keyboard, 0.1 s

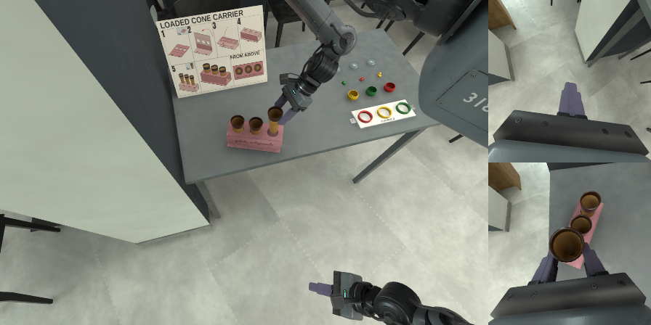R 115 671 496, -52 83 -20, -37 0 93, 47. L 189 726 -40, -56 82 11, 19 0 98, 0. Base. Camera 833, -1 91 42, 100 1 0

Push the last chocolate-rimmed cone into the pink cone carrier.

R> d1 f5 w1 x1
